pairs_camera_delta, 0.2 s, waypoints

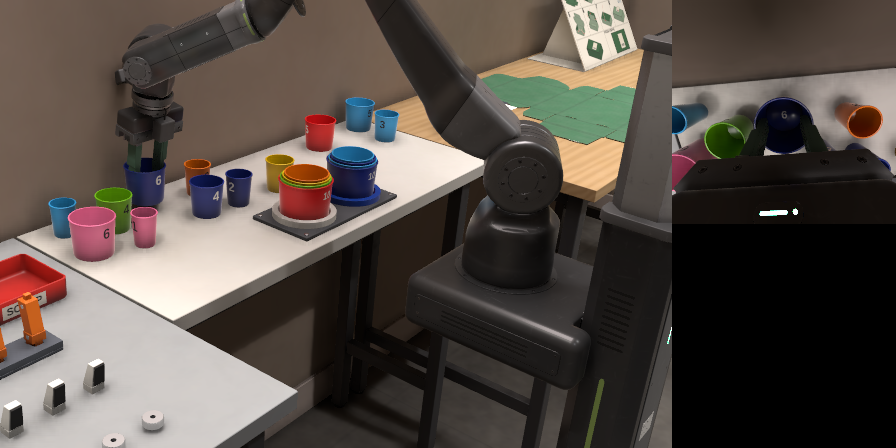R -335 -95 1573, -18 84 50, 62 -30 73, 43. Base. Camera 1478, 6 -90 -42

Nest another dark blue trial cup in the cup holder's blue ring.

position x=+22 y=-35 z=-10 grip=+4 | base forward=+0 left=+0 turn_left=+0.0
